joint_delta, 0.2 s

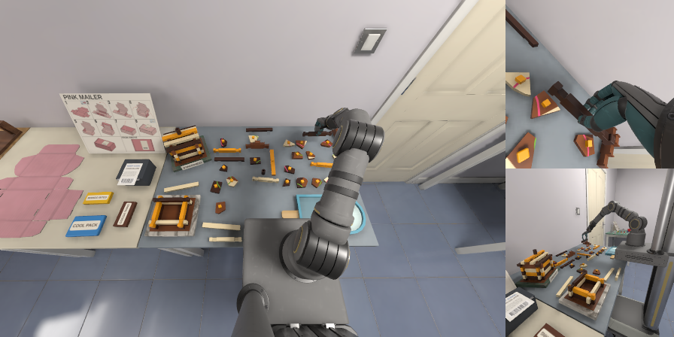R joints 22 52 -1 74 39 25 -55, 627 -176 105, 0 0 -100, 100 3 0, 10, tips 13 28 104, 17 51 106, 3 51 105. Torso joints 587. Base. Head 0 58. Camera 9 158 745, 53 0 -85, 0 -100 0

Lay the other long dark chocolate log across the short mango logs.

R477402515636506451504490t501509497i500493497m500498499 B500500500
